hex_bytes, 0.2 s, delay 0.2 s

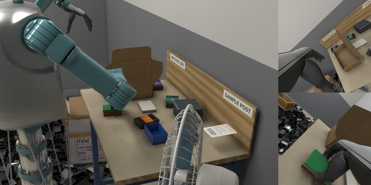R -133 671 1364, 0 100 1, -12 -1 99, 54, tips 15 11 125, 21 79 125, 4 79 125. L -305 340 1569, 0 100 0, -89 0 -45, 96, tips 15 12 123, 21 -106 124, 4 -106 125. Base. Camera 713, 0 40 92, 100 0 0

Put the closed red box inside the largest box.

7A47816AA8017FF8AF98A800800800800800800800800800800800800800800800000800800800800800800800800800800800800
